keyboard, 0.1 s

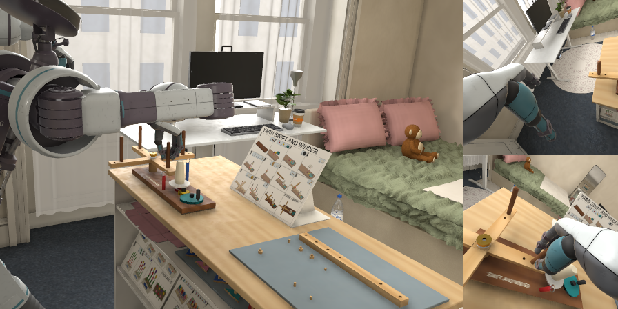R -222 612 1936, 1 100 1, 90 -1 44, 13, tips 21 41 154, 33 74 154, 9 74 154. L -687 373 2094, 0 100 0, -19 0 -98, 119, tips 21 14 152, 30 -130 154, 6 -130 154. Base. Camera 755, 2 29 96, 100 -7 0

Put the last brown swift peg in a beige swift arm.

R> r5 z4 thumb 0 -3 0 index 0 3 0 middle 0 3 0
